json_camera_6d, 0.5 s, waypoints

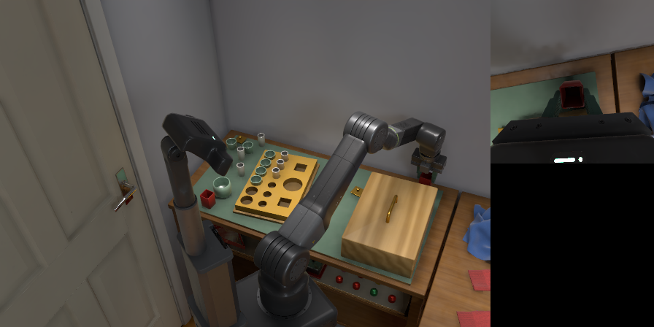R 667 49 1902, 19 62 76, 83 32 -46, 41. Base. Camera 1445, -9 -74 -66
{"arm": {"position": [0.667, 0.049, 1.902], "rotation": [0.529, -0.715, 0.457, 0.828, 0.315, -0.464], "gripper": 0.041}, "base": [0.000, 0.000, 0.000]}

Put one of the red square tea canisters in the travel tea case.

{"arm": {"position": [0.599, -0.026, 1.857], "rotation": [0.506, -0.724, 0.468, 0.843, 0.299, -0.448], "gripper": 0.033}, "base": [0.000, 0.000, 0.000]}
